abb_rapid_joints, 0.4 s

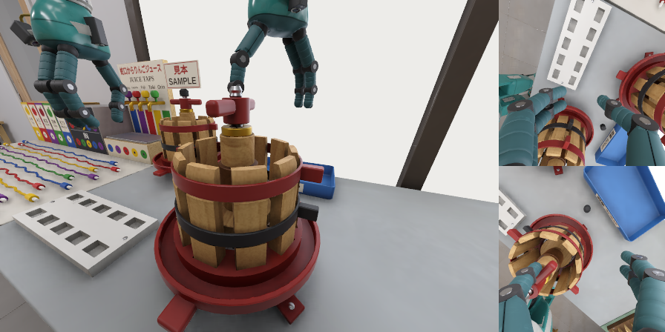R joints 128 8 -99 50 129 -83 93, 462 154 245, 0 0 -100, 86 -51 0, 117, tips 0 -69 145, 12 65 147, -12 65 147. L joints 78 112 -64 123 -71 84 57, 322 414 217, 0 -1 -100, 90 44 -1, 45, tips 0 31 145, 12 -30 147, -12 -31 147. Torso joints 478. Base. Head 30 23. Camera 189 46 248, 80 45 -38, 49 -87 0
T_ROB_R: MoveAbsJ [128.5,7.6,-99.5,49.9,129.2,-83.3,93.1], vmax, fine, tool0;
T_ROB_R: g_MoveTo 117.3;
T_ROB_R: Set_thumb [0.0,-69.1,144.8];
T_ROB_R: Set_index [11.5,65.2,146.9];
T_ROB_R: Set_middle [-11.5,65.4,146.9];
T_ROB_L: MoveAbsJ [78.4,111.9,-64.4,122.5,-71.0,84.4,56.7], vmax, fine, tool0;
T_ROB_L: g_MoveTo 44.9;
T_ROB_L: Set_thumb [0.0,31.4,145.1];
T_ROB_L: Set_index [11.5,-30.5,146.7];
T_ROB_L: Set_middle [-11.5,-30.6,146.6];
Set_torso [477.6];
Set_base [0.0,0.0,0.0];
Set_head [29.5,22.5];

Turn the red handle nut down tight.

T_ROB_R: MoveAbsJ [131.4,22.4,-101.5,76.5,128.5,-74.5,101.3], vmax, fine, tool0;
T_ROB_R: g_MoveTo 113.6;
T_ROB_R: Set_thumb [0.0,-66.0,145.8];
T_ROB_L: MoveAbsJ [78.4,112.0,-64.5,122.5,-70.9,84.3,56.5], vmax, fine, tool0;
T_ROB_L: Set_thumb [0.0,31.5,145.0];
T_ROB_L: Set_index [11.5,-30.6,146.6];
T_ROB_L: Set_middle [-11.5,-30.7,146.6];
Set_head [29.6,22.5];
